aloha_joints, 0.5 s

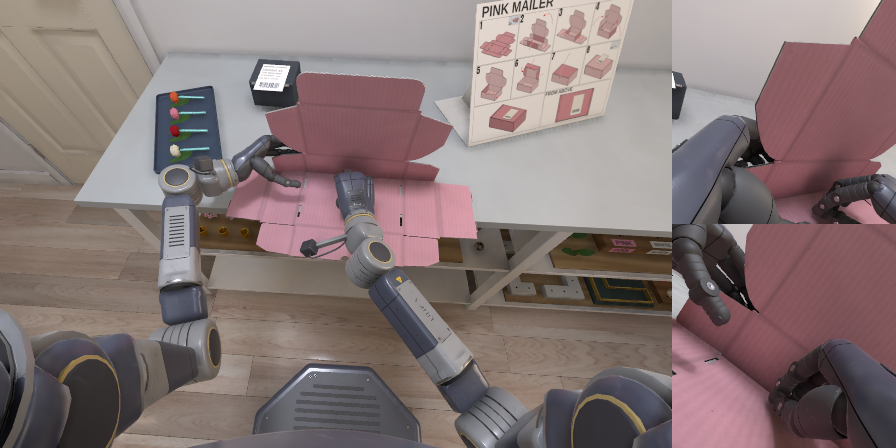R joints 11 6 -49 92 -58 -32 63, 545 14 13, 68 12 -72, 71 13 69, 0, tips 16 52 121, 23 57 126, 5 48 124, -13 48 122, -28 50 110. L joints 18 23 -3 73 83 -73 -22, 557 108 70, -1 -92 -38, -93 15 -32, 70, tips 15 -4 124, 21 -89 125, 4 -89 125, -12 -90 122, -27 -91 109. Torso joints 476. Base. Camera 101 5 563, 53 3 -85, 5 -100 0
[0.315, 0.397, -0.046, 1.270, 1.441, -1.268, -0.382, 0.73, 0.015, -0.004, 0.124, 0.021, -0.089, 0.125, 0.004, -0.089, 0.125, -0.012, -0.090, 0.122, -0.027, -0.091, 0.109, 0.189, 0.102, -0.857, 1.599, -1.012, -0.552, 1.104, 0.00, 0.016, 0.052, 0.121, 0.023, 0.057, 0.126, 0.005, 0.048, 0.124, -0.013, 0.048, 0.122, -0.028, 0.050, 0.110, 0.476, 0.000, 0.000, 0.000]

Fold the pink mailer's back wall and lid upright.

[0.327, 0.327, -0.010, 1.249, 1.568, -1.326, -0.834, 0.71, 0.015, -0.005, 0.124, 0.022, -0.086, 0.125, 0.004, -0.089, 0.125, -0.012, -0.089, 0.122, -0.028, -0.092, 0.108, 0.198, 0.030, -0.842, 1.491, -1.709, -0.469, 1.736, 0.01, 0.015, 0.048, 0.123, 0.021, 0.053, 0.125, 0.005, 0.048, 0.125, -0.013, 0.047, 0.121, -0.028, 0.048, 0.110, 0.476, 0.000, 0.000, 0.000]
